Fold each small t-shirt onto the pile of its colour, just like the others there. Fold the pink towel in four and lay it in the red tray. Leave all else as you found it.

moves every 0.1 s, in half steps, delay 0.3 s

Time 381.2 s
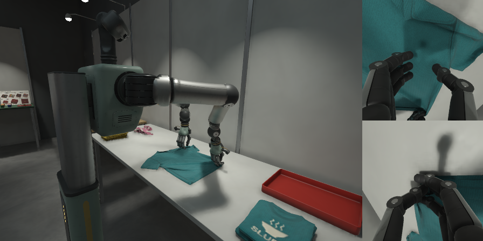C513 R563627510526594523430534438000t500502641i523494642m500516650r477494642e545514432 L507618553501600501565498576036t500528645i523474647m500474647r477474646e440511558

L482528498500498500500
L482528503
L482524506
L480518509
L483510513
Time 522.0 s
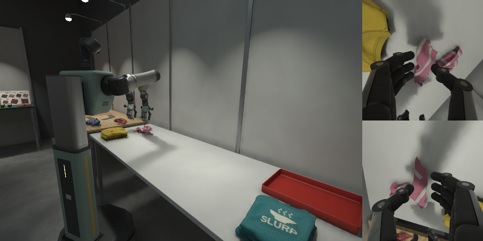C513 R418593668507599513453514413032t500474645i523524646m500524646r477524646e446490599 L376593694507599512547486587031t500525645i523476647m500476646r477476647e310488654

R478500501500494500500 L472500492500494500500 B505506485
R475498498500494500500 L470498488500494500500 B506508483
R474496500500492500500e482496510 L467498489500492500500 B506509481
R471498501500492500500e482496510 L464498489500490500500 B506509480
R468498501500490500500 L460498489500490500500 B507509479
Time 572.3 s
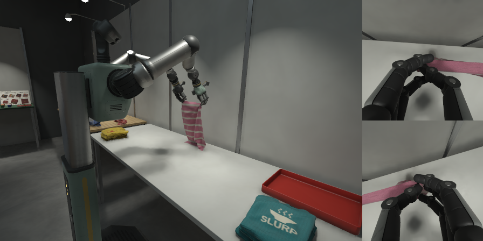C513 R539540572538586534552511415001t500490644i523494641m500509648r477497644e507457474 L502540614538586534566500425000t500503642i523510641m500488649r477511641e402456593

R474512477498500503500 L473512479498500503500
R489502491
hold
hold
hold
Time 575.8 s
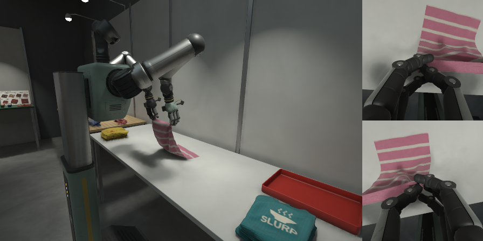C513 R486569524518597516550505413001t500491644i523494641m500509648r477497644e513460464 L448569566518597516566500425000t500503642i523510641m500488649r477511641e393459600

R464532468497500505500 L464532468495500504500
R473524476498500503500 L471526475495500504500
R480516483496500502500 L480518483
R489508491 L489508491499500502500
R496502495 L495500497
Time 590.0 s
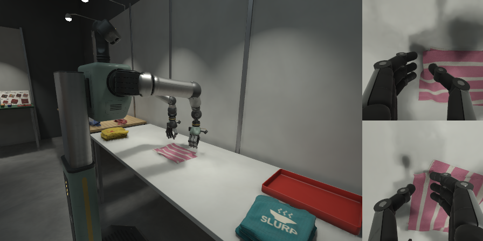C513 R527618558500600500444500417028t500477645i523522647m500522646r477522647e512513491 L482618605500600500567500425021t500521645i523481646m500481646r477481646e418507599

R493522515500518500500 L500522493
R494516510501512498500 L500516493
R495508504501506498500
hold
hold
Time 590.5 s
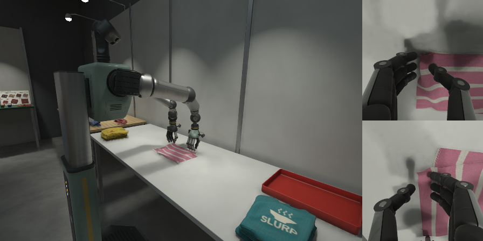C513 R525625563500600500430500429028t500477645i523522647m500522646r477522647e506520498 L483625603500600500567500425021t500521645i523481646m500481646r477481646e420512596

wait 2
R498502496 L498506499
R496510495 L498512499
R496514495 L497514498
R498512496 L496512500
hold
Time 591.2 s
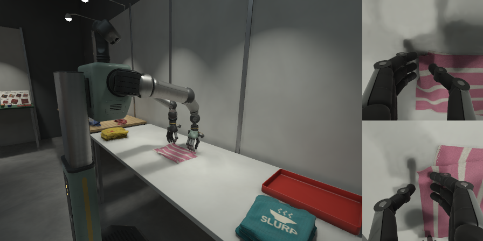C513 R525626563500600500429500430028t500477645i523522647m500522646r477522647e505521499 L483626603500600500566500425021t500521645i523481646m500481646r477481646e420513596

R496500495 L498500499499500502500
L498498499
hold
hold
hold
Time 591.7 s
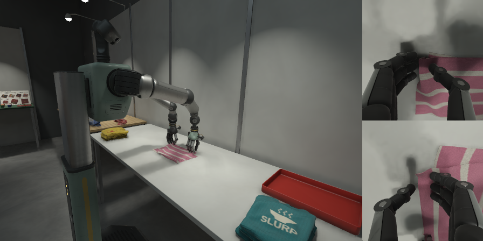C513 R525628563500600500429500430028t500477645i523522647m500522646r477522647e505522499 L483629603500600500566500425021t500521645i523481646m500481646r477481646e421514595

L497498498
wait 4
R497502498 L497500498
R497504498 L497504498
R498504496 L497504498
R498502496 L498504499
R498502496 L499504497
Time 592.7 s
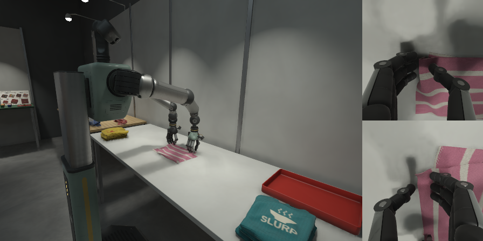C513 R525629563500600500429500430028t500477645i523522647m500522646r477522647e504522499 L483629603500600500567500425021t500521645i523481646m500481646r477481646e421515595

R498504499 L498504496
R498504499 L497504498
R497504498
R498504496
Lt500502500
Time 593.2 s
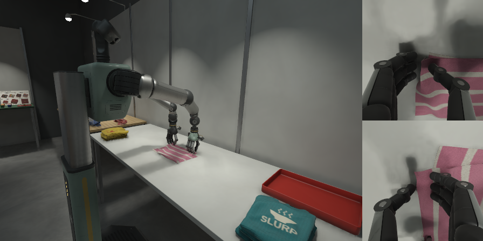C513 R525630563500600500429500430028t500477645i523522646m500522646r477522647e503523500 L483630603500600500567500425021t500520645i523481646m500481646r477481646e421515594

L497504498
Rm500500501 Lt500502501
Ri500501501
hold
Rt500504500i500498501m500497501r500497501 L498504496t500499501i500503500m500503500r500503500
R496504495t500505500i500496500m500495500r500496500 L500504496t500496500i500504500m500504500r500504500
R494504494t500505500i500495500m500495500r500495500 L501504494m500504500r500504500
R494502494t500505500i500495500m500494500r500495500 L501504494t500496500i500504500m500504500r500504500
R494502494t500505500i500496500m500495500r500495500 L500504496i500504500m500504500r500504500
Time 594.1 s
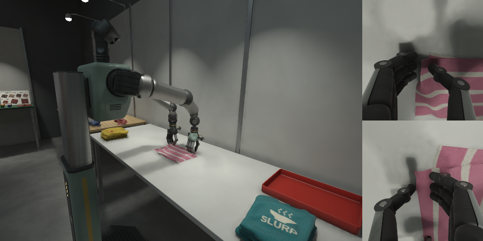C513 R525630562500600500429500430023t500479645i523520646m500520647r477520647e503523500 L483630603500600499567499425017t500518644i523483646m500483646r477483646e421516594

R494502494500500500500t500505500i500496500m500495500r500495500 L499502494t500497501i500504500m500504500r500504500
R494502494t500505500i500496500m500495500r500495500 L499502494i500504500m500504500r500504500
R494502494t500505500i500496501m500495500r500496500 L501504494t500497501i500504500m500504500r500504500
R494502494t500505500i500496501m500495500r500496500 Lt500497501i500504500m500504500r500504500
R494504494t500505500i500496500m500495500r500496500 Lt500497501i500504500m500504500r500505500
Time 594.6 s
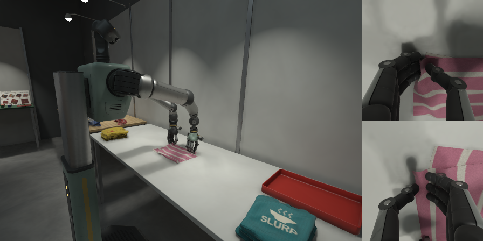C513 R523630561500600500429500429009t500486645i523513646m500513647r477512646e505523498 L484630602500600500566500425006t500513644i523489646m500489646r477489646e422516593

R494504494t500505500i500495500m500495500r500496500 Lt500497501i500504500m500505500r500505500
Rt500506500i500495500m500495500r500495500 L496504500t500501500i500505500m500506499r500505500
Rt500501499m500494499r500495500 L496504500i500505500m500507499r500506500
R498504496t500500499i500495500m500498499r500495500 Lt500501500i500505500m500503499r500506500
R498504496i500495500r500495500 Lt500495498i500501499m500504498r500502498
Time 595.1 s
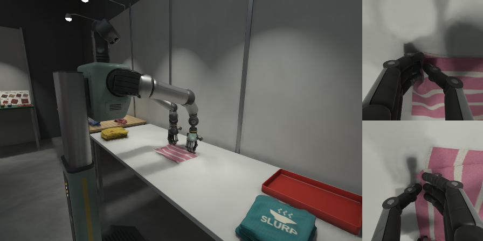C513 R522630561500600500429500430000t500490646i523506647m500508647r477506647e506523497 L485630601500600500566500425001t500510645i523495647m500491648r477494647e422516593

Rt500507497i500498499m500496498r500498499 Lt500486494i500505497m500509496r500506496
Rt500516493i500495497m500492497r500495497 Lt500478489i500508495m500513494r500509494
Rt500523489i500492495m500487495r500492495 L497502498t500477488i500508495m500515493r500510495
Rt500524487i500491495m500486494r500492495
R498502496 Li500502499r500506497
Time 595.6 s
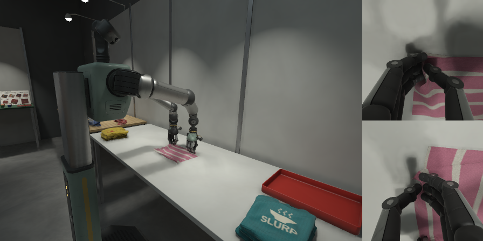C513 R522630561500600500429500430000t500490645i523502646m500508647r477501646e506523497 L485630601500600500566500425000t500509644i523502644m500491648r477501645e422516593

Ri500498499
Lt500481489
Rr500498499
hold
R498498496 L496500500
R498494496 L496494500
R499488497 L496486500
R499480497 L498480499501498498500
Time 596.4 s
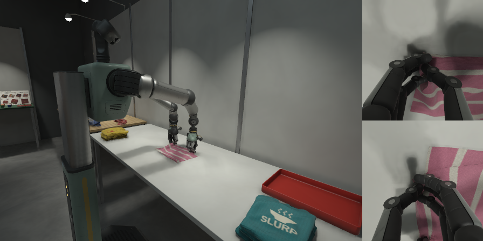C513 R522630561500600500429500429000t500493645i523494641m500510647r477495642e506523497 L485630601500600500566500425000t500506643i523507641m500489648r477507641e423516593

R496476495500502500500 L497478498i500501500
R494476494 L496476495m500520492
R493478493t500516490m500481492 L495476492
R494478491500502500500t500511493i500499500r500499500 L493480493
R490480489 L491480492
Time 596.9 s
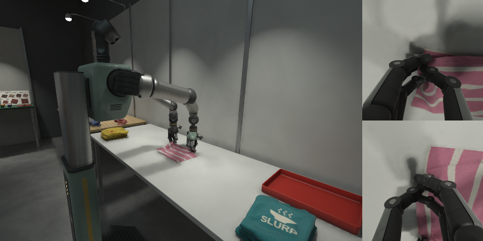C513 R522626560500600500428500430000t500501641i523494641m500511648r477494641e508520495 L484626601500600500567500426000t500504642i523507641m500487649r477507641e421512595

R489480488 L490480489
R486480484500502500500t500510494 L487480487
R486480482i500501501m500482493r500501501 L485482486
R483482482t500509495 L486482484
R483484482500502500500t500504498i500504502m500486495r500504502 L485484483
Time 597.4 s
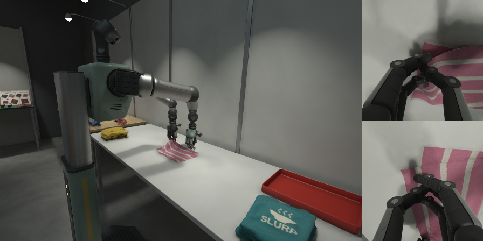C513 R520621558500600500428500431000t500503640i523493641m500511648r477493641e512517491 L483621599500600500567500426000t500503642i523507641m500487649r477508641e418508598

R483488482t500497501i500506503m500490497r500506503 L483486485
R486490484t500493503i500508504m500493498r500508504 L487490487
R490494489t500493502 L492494490
Rt500496501
Ri500501500
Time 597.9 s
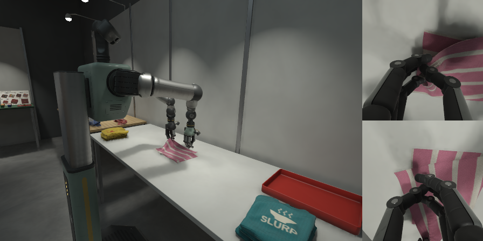C513 R516617554500600500427500432000t500498642i523499645m500510649r477499645e515515486 L479617595500600500567500426000t500503642i523507641m500487649r477508641e415505601

Rr500501500
R497498498
R498498499500496500500t500498500i500502500m500498498r500502500 L497498498
R502498501500490500500t500490502i500510501m500505499r500510501
R502498504500480500500t500482502i500514500m500513499r500514500
R505498508501472498500t500481502i500514500m500515500r500514500
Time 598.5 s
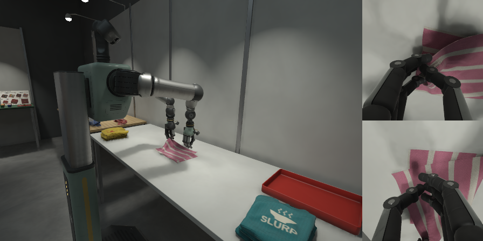C513 R516617553500600500427500431000t500495642i523502646m500508648r477503646e516515485 L479617595500600500567500426000t500503642i523507641m500487649r477508641e415505601

R506498509503466499500t500487501i500514501r500513501
R505498510502464501500i500509501m500506500r500509501
R505498510500464500500
R506500509500466500500t500499500
R505500508500466500500t500501500i500501500m500499499
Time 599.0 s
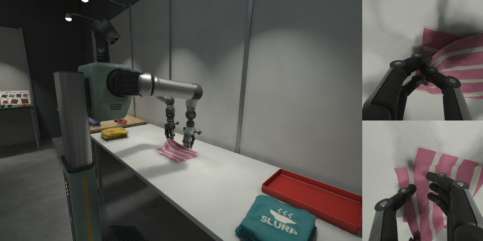C513 R517617555500600500448500415030t500476645i523521647m500523647r477521647e515513488 L479616595500600500567500426000t500503642i523507641m500487649r477508641e415505601

R505498508500464500500t500501500
R504498509500464500500
R505500508501466498500
R505500508503466499500
R506500506502466501500
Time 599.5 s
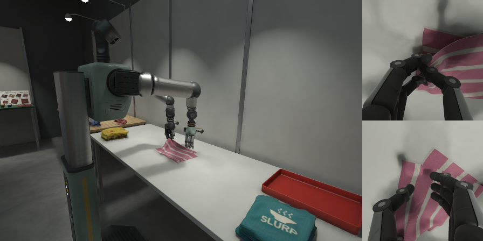C513 R519617558500600500476500403030t500475645i523523647m500523647r477523647e512511492 L479617595500600500567500426000t500503642i523507641m500487649r477508641e415505601

R506500506500464500500
R505500508500464500500 L498498499
R504500509500466500500
R504500505500466500500
R503500507503464499500
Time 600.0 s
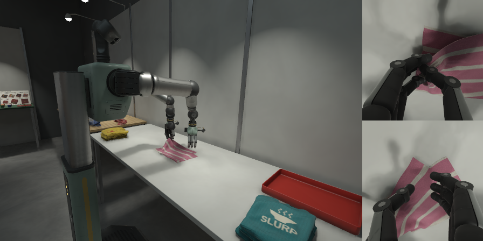C513 R521618561500600500509500400030t500475645i523523647m500523646r477523647e510510495 L479617594500600500567500426000t500503642i523507641m500487649r477508641e415505601

R504502505503464499500
R504504505500466500500
R503504507500466500500
R503508507500464500500
R504512505500464500500
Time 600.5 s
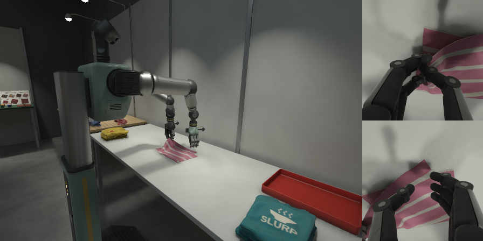C513 R523618563500600501541501409030t500475645i523523647m500523646r477523647e507509498 L479616595500600500567500426000t500503642i523507641m500487649r477508641e415505601

R504516505500466500500e479522518
R504518505501466498500e482528514
R501518503502470501500e483526515
R501512503502476501500e484522511
R500508500500484500500e484520511
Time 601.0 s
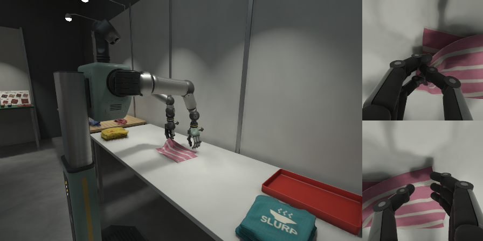C513 R524623565500600500571500430030t500475645i523523647m500523646r477523647e504512502 L478617595500600500567500426000t500503642i523507641m500487649r477508641e415505601

hold
hold
hold
hold
hold
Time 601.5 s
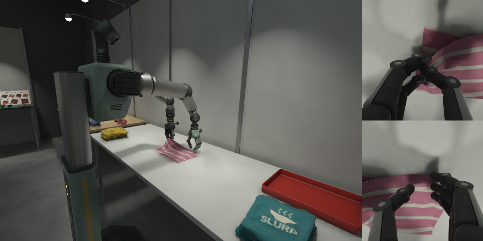C513 R525625566499600500579500439030t500475645i523523647m500523646r477523647e502515504 L479617595500600500567500426000t500503642i523507641m500487649r477508641e415505601

R498498496
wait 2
R499506497
R500512496501500498500
R499516497
R499514497
R499510497500498500500
hold
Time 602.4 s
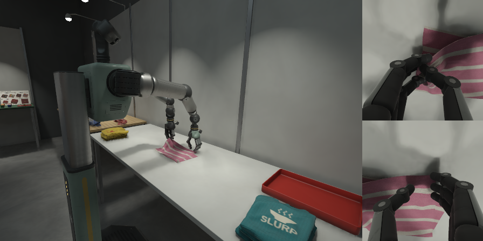C513 R525628566500600500579500439030t500475645i523523647m500523646r477523647e501516504 L479616595500600500567500426000t500503642i523507641m500487649r477508641e415505601

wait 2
R498498496
R498500496
R498504496
R498506496
R498504496
R498504496
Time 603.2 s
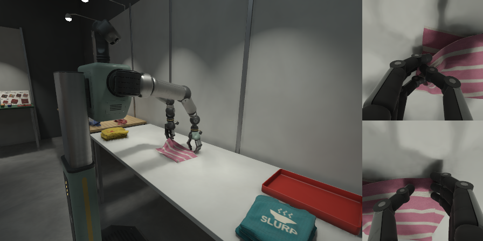C513 R525629566500600500580500440030t500475645i523523647m500523646r477523647e500518505 L479616595500600500567500426000t500503642i523507641m500487649r477508641e415505601

R497506498
Rr500501500
hold
hold
hold
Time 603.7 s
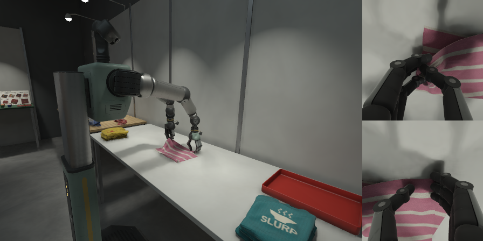C513 R525630566500600500580500440029t500476645i523523647m500523646r477522646e499519505 L478616595500600500567500426000t500503642i523507641m500487649r477508641e415505601

Rt500499500
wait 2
Rt500503500i500496499m500497500r500498500
Rt500504500i500494499m500496500r500496500
Rt500504500i500495500m500496500
Rt500504500i500496500m500496500r500496500
R497504493t500504500i500496500m500496500
Rt500504500i500495500m500496500r500497500
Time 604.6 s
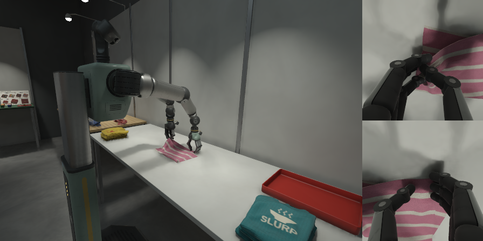C513 R525630567500600500580500440024t500478645i523518646m500519646r477520646e499519506 L478616595500600500567500426000t500503642i523507641m500487649r477508641e415505601

Rt500504500m500496500r500497501
Rt500504500i500496500m500495500r500497501
Rt500504500i500495500m500496500r500496500
Rt500505500i500495500m500495500r500496500
Rt500501500i500495500m500495500r500496500
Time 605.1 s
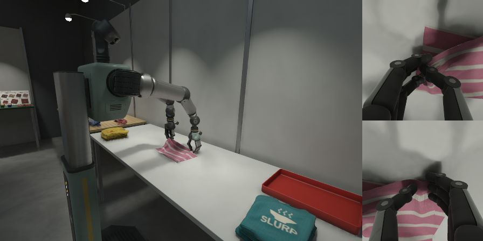C513 R525630566500600500580500440016t500482645i523512646m500515646r477516646e500519505 L479616595500600500567500426000t500503642i523507641m500487649r477508641e415505601

Ri500495500m500495500r500496500
Ri500495500m500495500r500496500
R499504494i500495500m500495500r500496500
Ri500495500m500495500r500496500
Rm500494500r500496500
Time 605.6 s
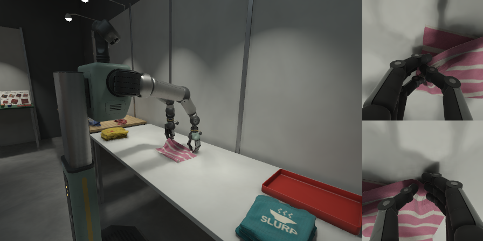C513 R525630566500600500580500440009t500482645i523505647m500509647r477511646e500519505 L479616595500600500567500426000t500503642i523507641m500487649r477508641e415505601

Rm500494500r500495500
hold
Rr500495500
Rr500495500
Rr500498500
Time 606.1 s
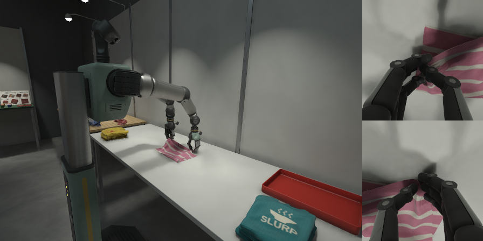C513 R525630566500600500580500440002t500482645i523501647m500502647r477506646e500519505 L479616595500600500567500426000t500503642i523507641m500487649r477508641e415505601

Rt500510497i500495498m500495498r500497498
Rt500518492i500491495m500490495r500493496
Rt500524488i500488494m500487493r500490494
Rt500522489i500492496r500492496
hold
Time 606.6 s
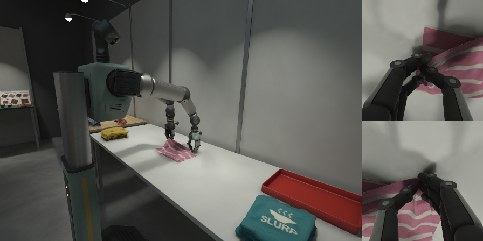C513 R525630567500600500580500440000t500484644i523496645m500501647r477500645e500519505 L479616595500600500567500426000t500503642i523507641m500487649r477508641e415505601

Rt500518491r500498499
R499506494
R499504494
Rr500499500
hold
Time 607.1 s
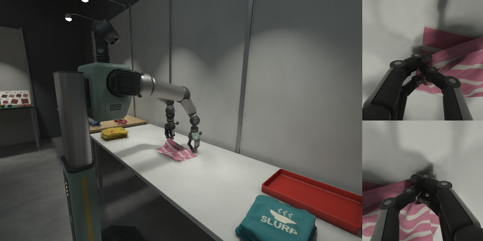C513 R525630567500600500580500440000t500493641i523489641m500502647r477494641e499519505 L478616595500600500567500426000t500503642i523507641m500487649r477508641e415505601

hold
hold
hold
hold
R499504494
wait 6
R499496494
R499492494
R499486494500502500500t500512494
R498478496498504499500r500499500
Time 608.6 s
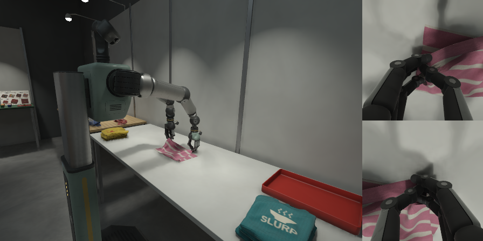C513 R525630566500600500580500440000t500494641i523488641m500504648r477493642e500519505 L478616595500600500567500426000t500503642i523507641m500487649r477508641e415505601

R496474495498504499500
R493474493500506500500
R490478489500506500500
R490480486500506500500
R488480485500506500500
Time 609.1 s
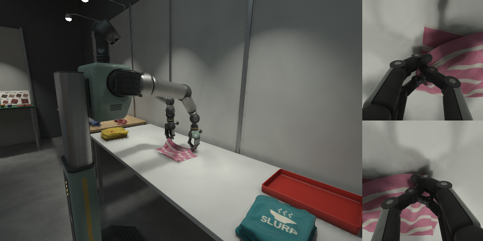C513 R525625566500600500578500437000t500495640i523488641m500504648r477492642e502515504 L478616595500600500567500426000t500503642i523507641m500487649r477508641e415505601

R486480484500506500500i500504500m500487492
R482480484500504500500
R480482483500504500500t500509496i500505501m500488493r500502500
R478484479500506500500t500502499i500506503m500491496r500505502
R478486479500506500500t500495501i500508504m500495497r500508503
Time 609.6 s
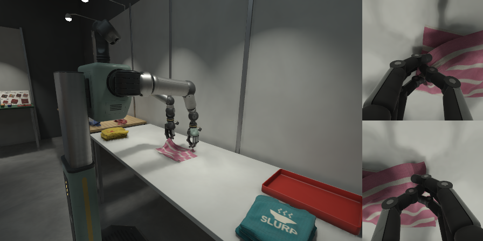C513 R522620563500600500574499433000t500496640i523491641m500506648r477492642e507510499 L479616595500600500567500426000t500503642i523507641m500487649r477508641e415505601

R483488482500504500500t500491503i500509504m500498499r500509504
R485492486500502500500r500506503
R491496492
Rt500505498i500497499m500494497r500497499
Rt500496502i500502501m500501500r500502501
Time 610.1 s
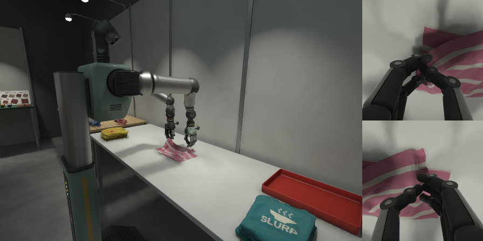C513 R517617558501600500572500430000t500489642i523501645m500505647r477501645e511506493 L479616595500600500567500426000t500503642i523507641m500487649r477508641e415505601

Rt500499502m500501500
Ri500510501m500508500r500510501
R503498502t500497501i500512501m500510500r500512501 L499498497
R508498510500496500500t500494500i500513500m500512500r500513500 L502498497
R514500516500492500500t500491500i500513500m500512500r500513500 L507500497500502500500
R516502520500492500500t500489500i500512500m500511500r500512500 L508500498
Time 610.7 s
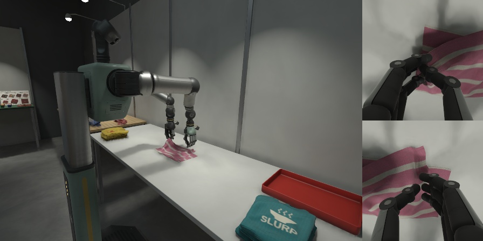C513 R517617558500600500572500430003t500487645i523506646m500508646r477506646e511506494 L479616595500600500567500426000t500503642i523507641m500487649r477508641e415505601

R518502521502492501500 L509502496
R516502520502492501500 L510502495
R514502516500490500500 L510502495
R511504512500490500500m500501500 L510502495
R510508511500492500500 L510506495
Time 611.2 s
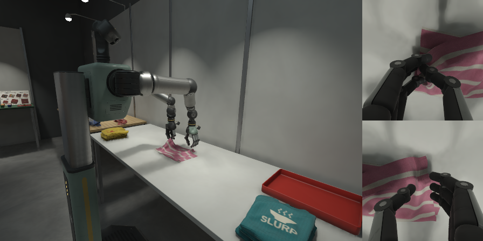C513 R521618564500600500576500435030t500475645i523523646m500523646r477523647e507508499 L481617594500600500566500425000t500503642i523507641m500487649r477508641e417506599

R510512511500494500500 L512506496502498501500
R505518510501492498500 L513508494500496500500
R505522508501492498500 L516510493500496500500
R502520504500494500500 L513508494500496500500
R502516501500496500500 L508506495
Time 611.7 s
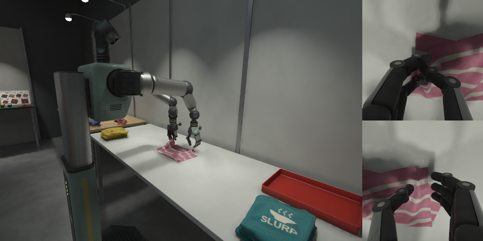C513 R525620568500600500581500441033t500474645i523524646m500524646r477524647e501512505 L485619593500600500567500426000t500503642i523507641m500487649r477508641e421508595

L502502497
hold
hold
R498498496
R498500496
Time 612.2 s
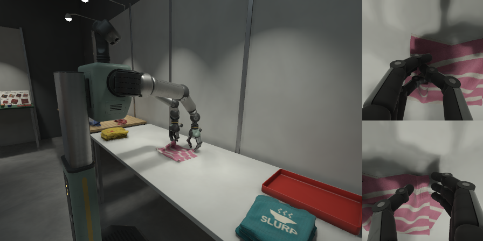C513 R526625569500600500583500445033t500474645i523524646m500524646r477524647e498516507 L487621592500600500569500427000t500503642i523507641m500487649r477508641e423510593

R496506495
R496512495
R497516493
R497514493503498499500
R497508493
hold
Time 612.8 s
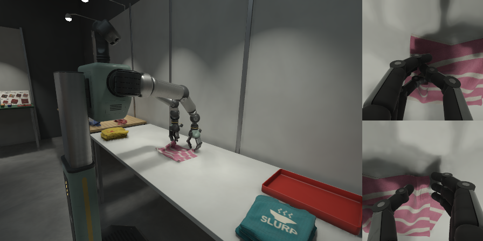C513 R525627569500600500583500445033t500474645i523524646m500524646r477524647e497518508 L487621592500600500569500427000t500503642i523507641m500487649r477508641e423510593

hold
hold
hold
hold
R498500496
R498502496
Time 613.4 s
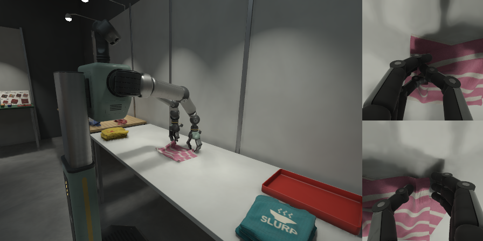C513 R525629569500600501584500446033t500474645i523524646m500524646r477524647e498519507 L487621593500600500569500427000t500503642i523507641m500487649r477508641e423510593

R498504496
R498504496
R498506496
R498504496
R498506496
hold
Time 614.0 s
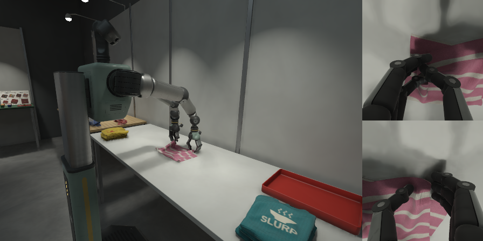C513 R525630569500600501584501446032t500474645i523524646m500524646r477524647e497520507 L487621592500600500569500427000t500503642i523507641m500487649r477508641e423510593

R499504494
Rt500499501
hold
hold
Rt500502500i500497500m500497500r500497500
Rt500504500i500496500m500496500r500495500
